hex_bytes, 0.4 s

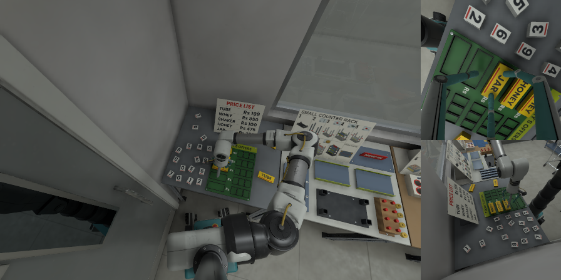R 56 1114 367, 0 100 0, 24 0 97, 66, tips 0 -40 200, 33 20 199, -33 20 199. Base. Camera 1154, 0 89 46, 100 0 0

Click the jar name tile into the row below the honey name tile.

7FF7FA8C58008008009E38008008008177F680C7F77EE807800800800
